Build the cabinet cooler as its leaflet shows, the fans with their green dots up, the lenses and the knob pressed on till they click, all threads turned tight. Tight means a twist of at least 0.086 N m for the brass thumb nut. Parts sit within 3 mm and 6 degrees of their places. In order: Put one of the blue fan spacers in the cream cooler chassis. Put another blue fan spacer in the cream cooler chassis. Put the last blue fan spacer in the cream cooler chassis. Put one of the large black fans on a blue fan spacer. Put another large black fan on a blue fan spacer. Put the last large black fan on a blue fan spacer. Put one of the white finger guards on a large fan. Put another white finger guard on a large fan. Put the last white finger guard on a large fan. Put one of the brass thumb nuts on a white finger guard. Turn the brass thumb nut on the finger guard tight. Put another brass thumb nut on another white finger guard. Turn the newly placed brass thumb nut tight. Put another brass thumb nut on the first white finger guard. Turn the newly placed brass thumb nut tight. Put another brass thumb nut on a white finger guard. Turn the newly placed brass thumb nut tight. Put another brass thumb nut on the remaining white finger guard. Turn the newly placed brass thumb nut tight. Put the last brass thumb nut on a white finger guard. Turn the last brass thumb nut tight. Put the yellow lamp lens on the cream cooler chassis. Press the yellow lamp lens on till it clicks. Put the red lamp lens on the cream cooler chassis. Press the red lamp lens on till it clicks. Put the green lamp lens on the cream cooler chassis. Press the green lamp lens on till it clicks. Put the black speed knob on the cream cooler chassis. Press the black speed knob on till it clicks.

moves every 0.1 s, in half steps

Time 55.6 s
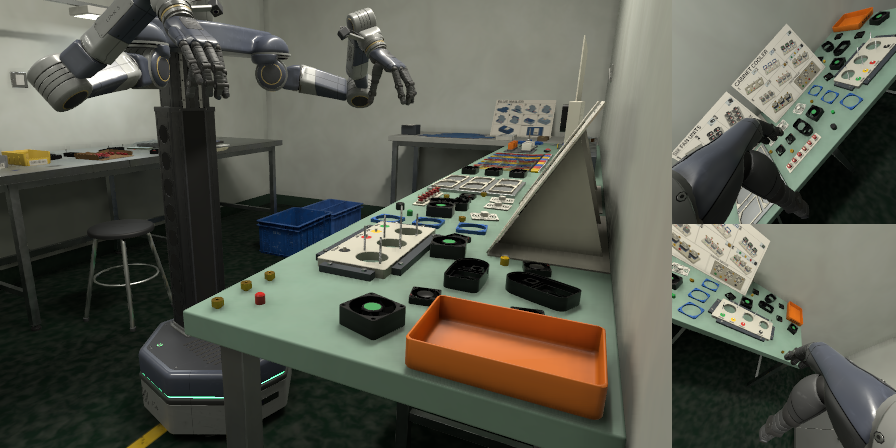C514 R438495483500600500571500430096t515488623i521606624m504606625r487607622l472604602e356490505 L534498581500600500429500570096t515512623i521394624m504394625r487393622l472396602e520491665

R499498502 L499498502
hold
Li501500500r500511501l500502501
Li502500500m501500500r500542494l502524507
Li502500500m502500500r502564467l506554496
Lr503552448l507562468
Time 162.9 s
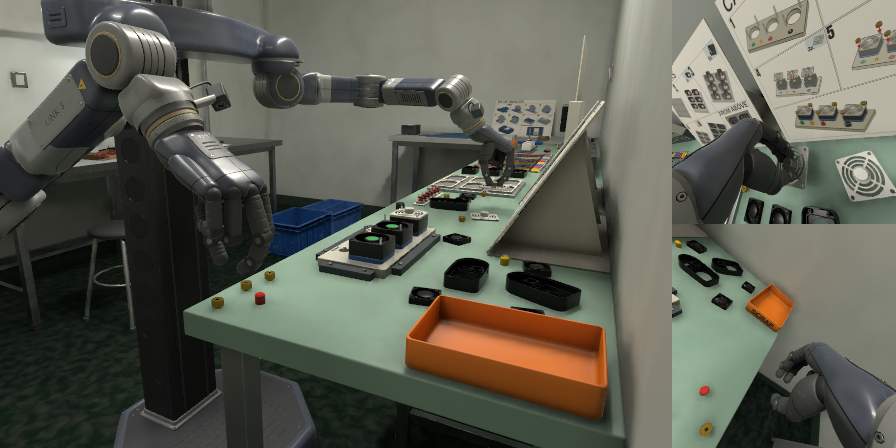C514 R472540373500600500588500453023t515528624i524566626m506566625r490540566l478539559e386530403 L596545535500600500400500496011t515467624i524443625m507441626r490459558l478459553e523492600

L432482422t501493498
L429490420500498500500t501492498i499503499m499505498r499499499l500499499
L429494420t501491498i499504499e528494456
L429494420m500506497r500499498e529492450
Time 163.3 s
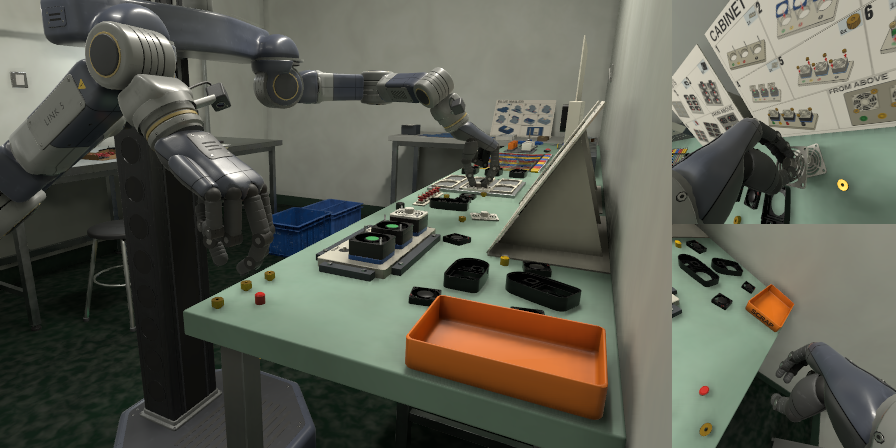C514 R472540373500600500588500453023t515528624i524566626m506566625r490540566l478539559e386530403 L581543517501600500400501496010t515467624i524443626m506441626r490458557l478458552e528490593

L429494420t501490497i499505498e530494441
L429494420r500499499l500500499e529492435
L430494421e528492430
L429492420
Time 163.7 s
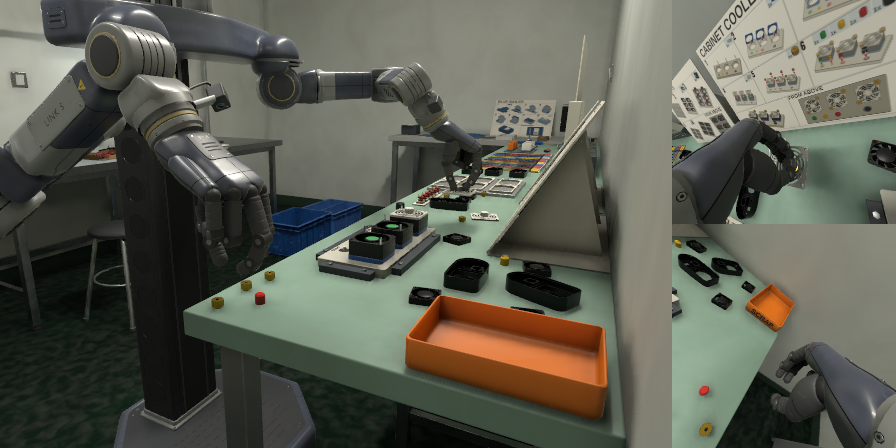C514 R472540373500600500588500453023t515528624i524566626m506566625r490540566l478539559e386530403 L565542499500600500400500496010t515467624i524443625m507441625r490457556l478458551e534488579

L429492420500498500500
L427496422e519500409
L430494421e512496404
L430494421e506500402
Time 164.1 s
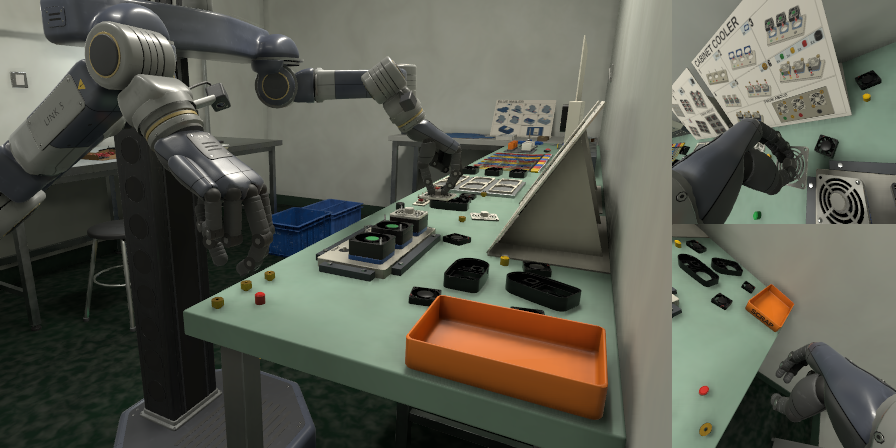C514 R472540373500600500588500453023t515528624i524566626m506566625r490540566l478539559e386530403 L550541481501600500400501495010t515467624i524443625m507441625r490457556l478458551e538488559

L430494421e498502400
L429494423e491500402
L429494423e482494398
L431498424e474478400
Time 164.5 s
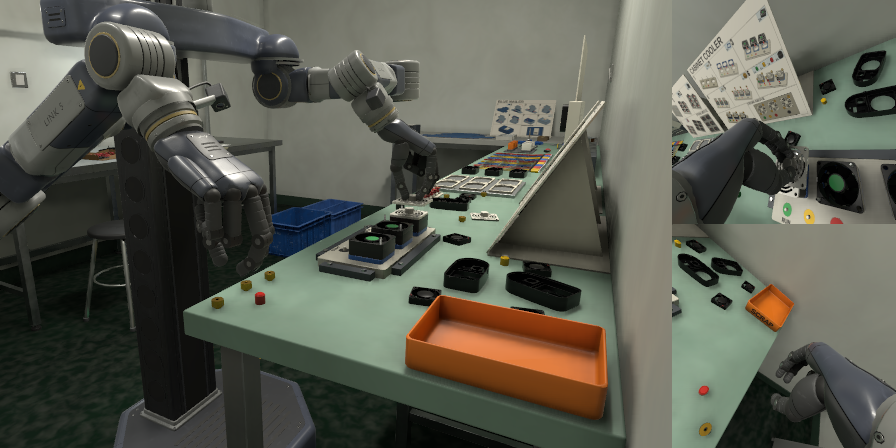C514 R472540373500600500588500453023t515528624i524566626m506566625r490540566l478539559e386530403 L534540463500600500400500495010t515467624i524443625m507441625r490457556l478458551e536488537

L441508434499498502500e472484416
L453516449e474500434
L472516474e484508463
L490510493
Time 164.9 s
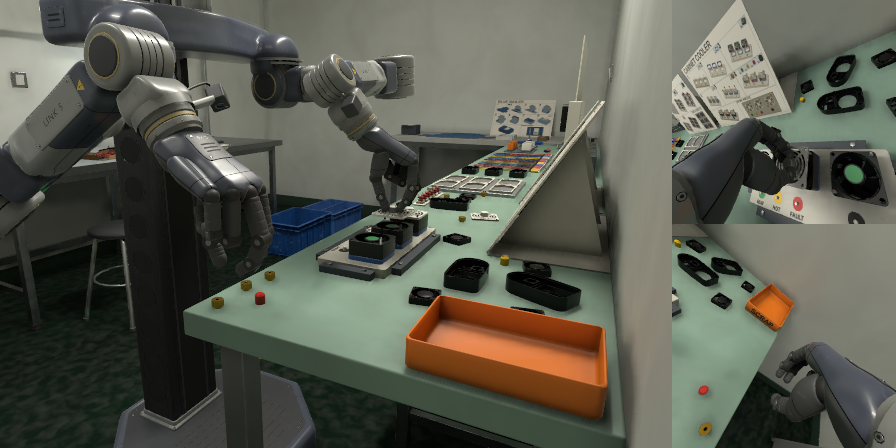C514 R472540372500600500588500453023t515528624i524566626m506566625r490540566l478539559e386530403 L525543453500600500400500493010t515467624i524443625m507441625r490457556l478458551e531486522

L499506502
L501504503
hold
hold
hold
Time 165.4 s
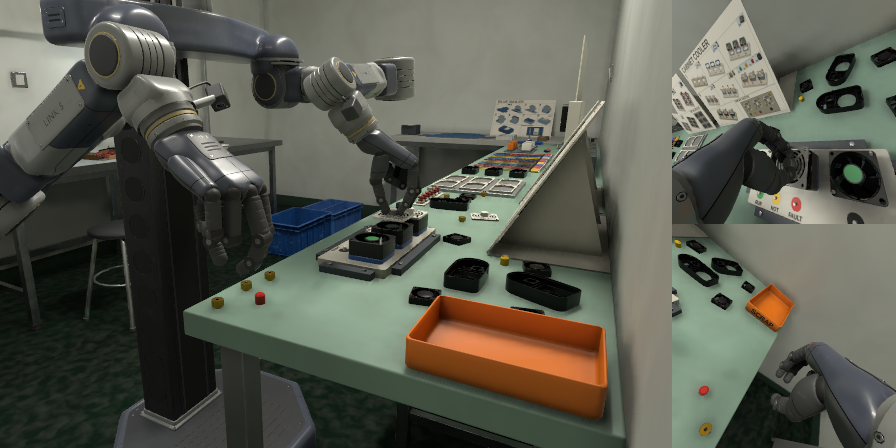C514 R472540373500600500588500453023t515528624i524566626m506566625r490540566l478539559e386530403 L526544453500600500400500494010t515467624i524443625m507441625r490457556l478458551e531487522

hold
hold
hold
L499498504
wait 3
L499504504499496497500
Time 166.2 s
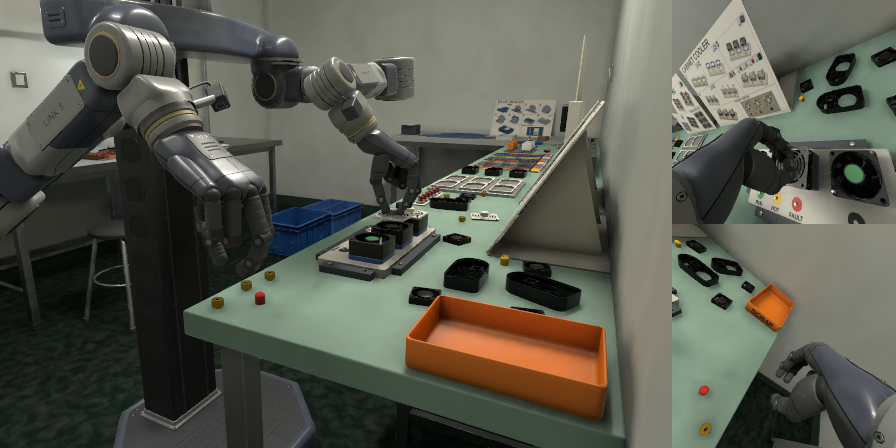C514 R472540373500600500588500453023t515528624i524566626m506566625r490540566l478539559e386530403 L526544453500600500400500494010t515467624i524443625m507441625r490457556l478458551e531487523

L498510506499492497500
L497510505
L498508503
hold
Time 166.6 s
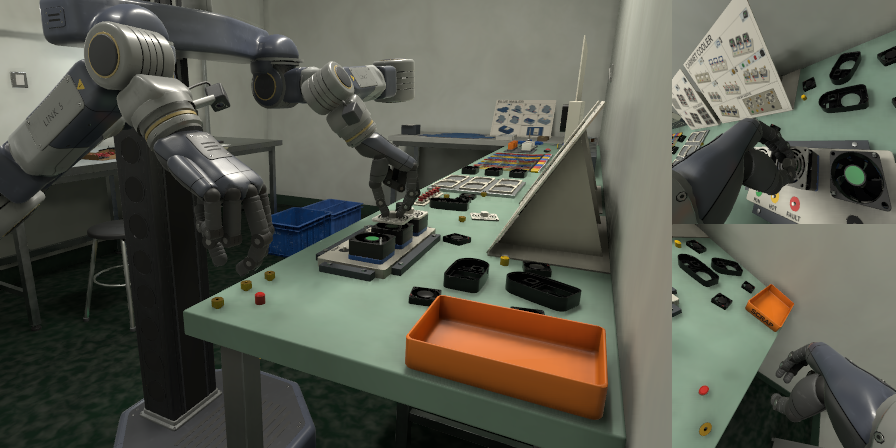C514 R472540373500600500588500453023t515528624i524566626m506566625r490540566l478539559e386530403 L525545454501600500400501490010t515467624i524443625m507441625r490457556l478458551e531488522

Li499503499m499506498
L501502503
hold
hold
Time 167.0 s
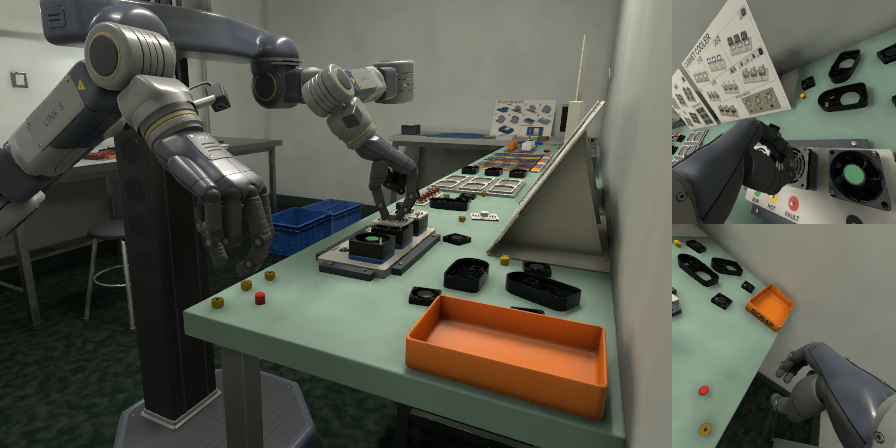C514 R472540373500600500588500453023t515528624i524566626m506566625r490540566l478539559e386530403 L525546454501600500400501490010t515467624i524443625m506441625r490457556l478458551e531489522

L501502503
L501506503
L501508503
L501506503
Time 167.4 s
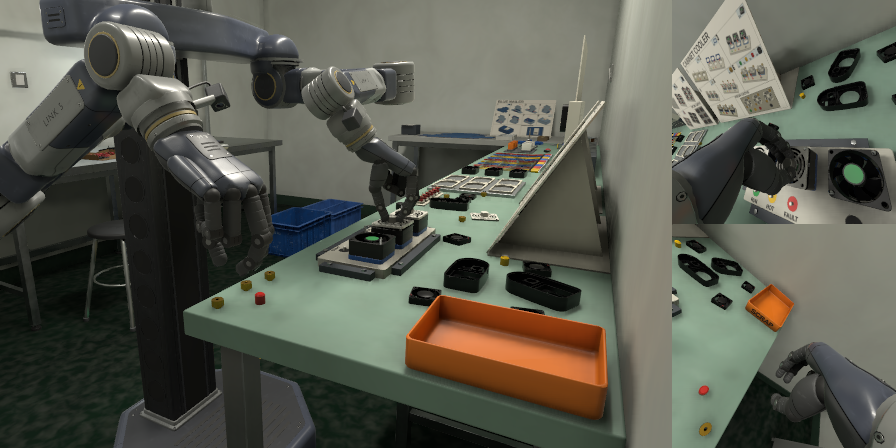C514 R472540373500600500588500453023t515528624i524566626m506566625r490540566l478539559e386530403 L525548454501600500400501490010t515467624i524443625m506442625r490457556l478458551e531489522

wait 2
Lt501492498i500503499m500504498
Lt500497500i500501500m500501500
Lt500501500i500499500m500499500
Lt500502500i500498500m500498500
L498502503t500503500i500496500m500497500
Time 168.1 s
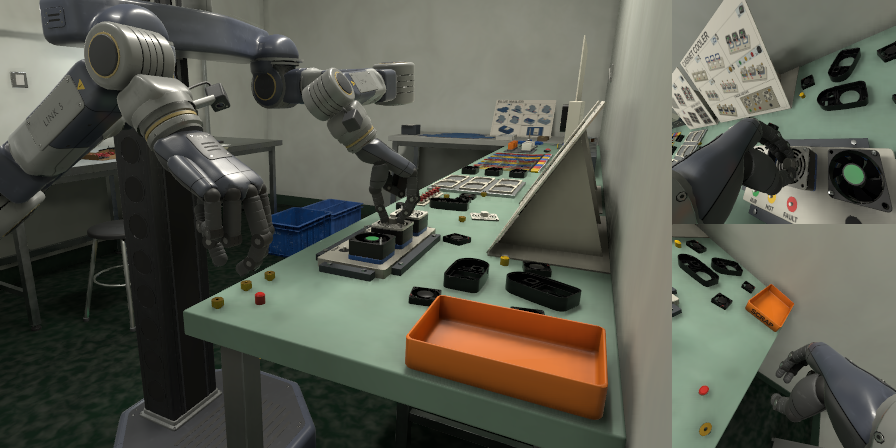C514 R472540373500600500588500453023t515528624i524566626m506566625r490540566l478539559e386530403 L526548454501600500400501490013t515469624i524442625m506440625r490457556l478458551e531490522

Lt500504500i500495500m500495500
Lt500505500i500494500m500495500r500502503l501502503
Lt499506500i500495500r500502506l500501503
Lr500501504l501502506
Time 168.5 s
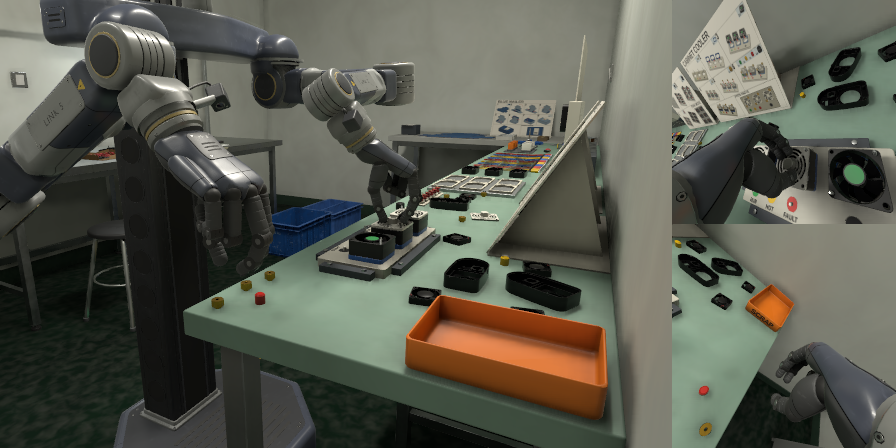C514 R472540373500600500588500453023t515528624i524566626m506566625r490540566l478539559e386530403 L526548454501600500401501490022t515472624i524436625m506435625r490459559l478460553e531490522

L499500502t499505500r500500503l500500504
L499498502t499507500i500496500m500496500r500500502
L499480504t500508501l500500502
L506462509500502500500r500500502
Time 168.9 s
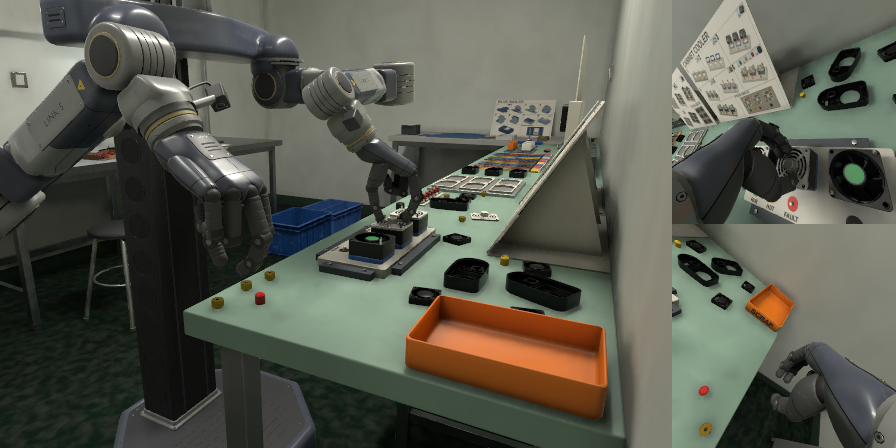C514 R472540373500600500588500453023t515528624i524566626m506566625r490540566l478539559e386530403 L526546454501600500400501490032t514479624i524432625m506432625r490459562l478460557e531489522

L524464528500504500500t500498500r500500502
L544476549500506500500t500495500r500500502l501500501e523480562
L562488566500506500500r500500502e528482587
L572500575500508500500e524492596
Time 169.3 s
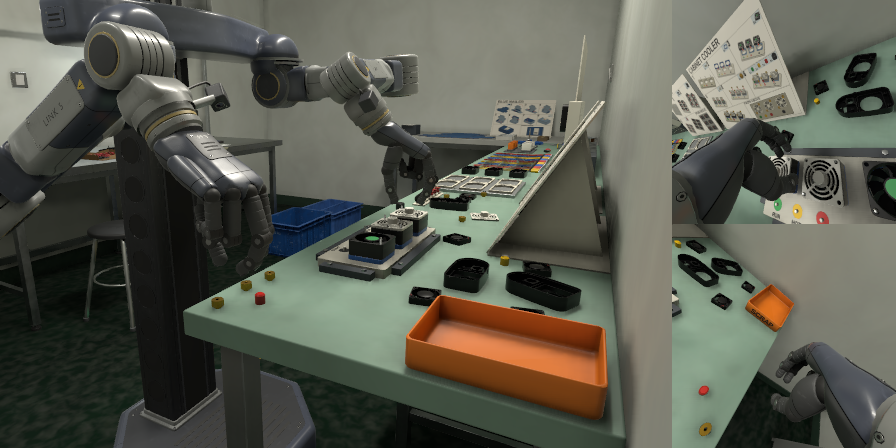C514 R472540373500600500588500453023t515528624i524566626m506566625r490540566l478539559e386530403 L535541463501600500400501494031t515477624i524431625m506431625r490459565l479460559e536485535

L573506578500508500500r500501501l500501501e518498602
L573506578500508500500e510498603
L573504578500508500500e502500603
L574504579500508500500e495500600
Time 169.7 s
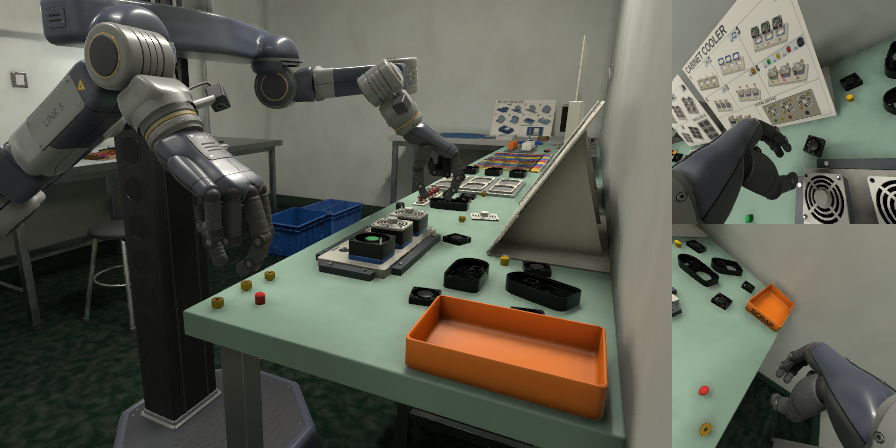C514 R472540373500600500588500453023t515528624i524566626m506566625r490540566l478539559e386530403 L551542480500600500400500501030t515476625i524431625m506431625r490460566l478461560e538484558

L573506578500508500500e488500596
L573508578500508500500e483504590
L574506577498508499500e478506582
L575506578498508499500e474506577
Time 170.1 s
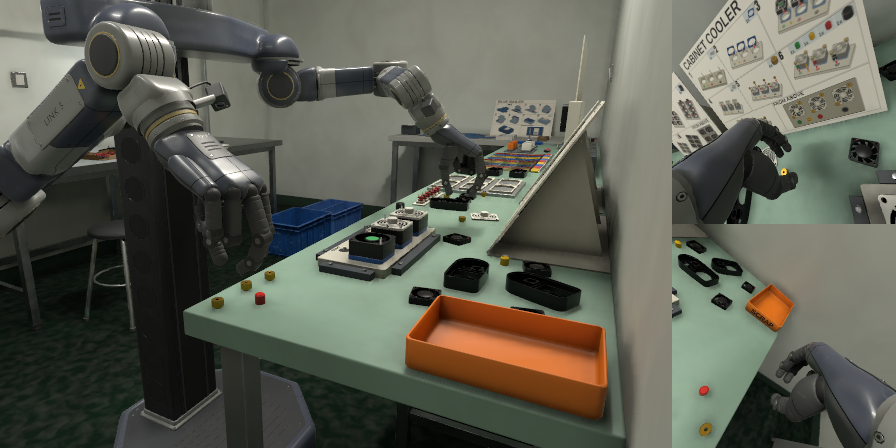C514 R472540373500600500588500453023t515528624i524566626m506566625r490540566l478539559e386530404 L568544497500600500400500507030t515476625i524431625m506431625r490460566l478461560e534485578

L573506578500508500500
L570506574501506498500
L560512565501506498500e480510540
L546518550498506499500
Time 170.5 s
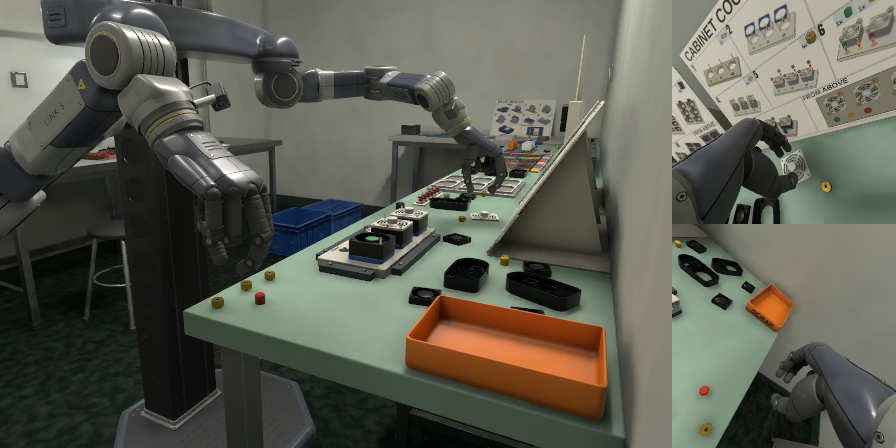C514 R472540373500600500588500453023t515528624i524566626m506566625r490540566l478539559e386530403 L583546513500600500401500513030t515476625i524431625m506431625r490460566l478461560e529487591

L524514528
L508508510
hold
hold
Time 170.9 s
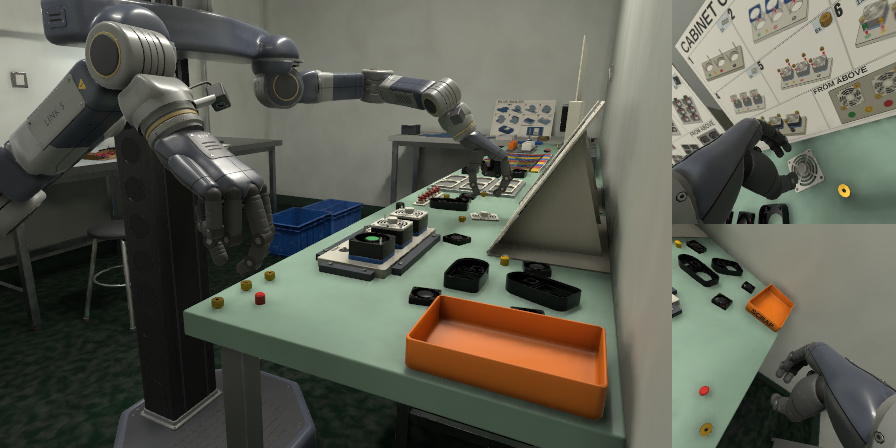C514 R472540373500600500588500453023t515528624i524566626m506566625r490540566l478539559e386530403 L587549517501600500401501514030t515476625i524431625m506431625r490460566l478461560e527489593

L497500501
hold
hold
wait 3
L498498499
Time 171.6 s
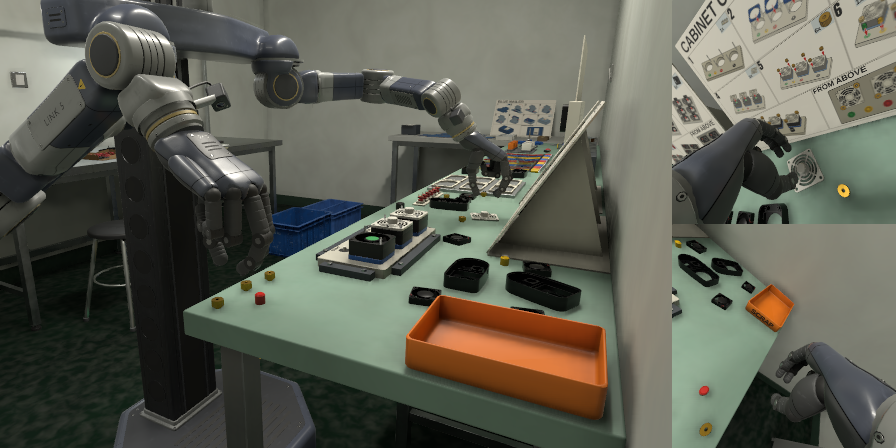C514 R472540373500600500588500453023t515528624i524566626m506566625r490540566l478539559e386530403 L587549517501600500401501514030t515476625i524431625m506431625r490460566l478461560e528489593

hold
hold
hold
L496520502502500501500
L494540501
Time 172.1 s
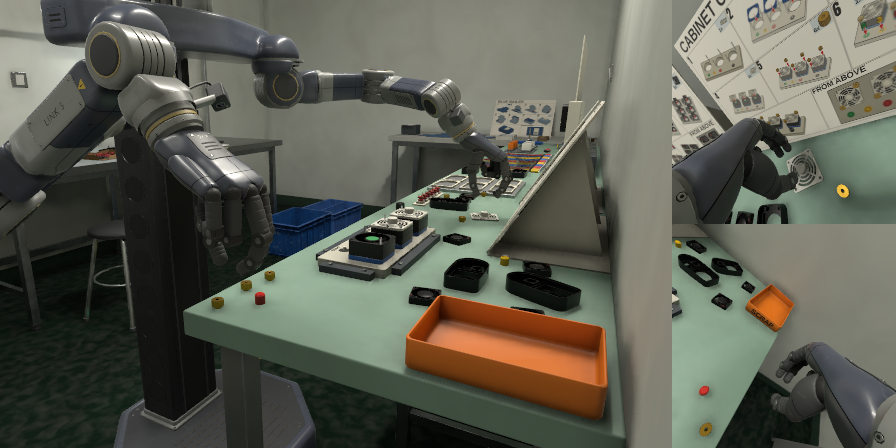C514 R472540373500600500588500453023t515528624i524566626m506566625r490540566l478539559e386530403 L586550517500600500401500514030t515476625i524431625m506431625r490460566l478461560e528490593

L497544501
L497538501500502500500e503516492
L497528501e503508495
L499520502500500500500
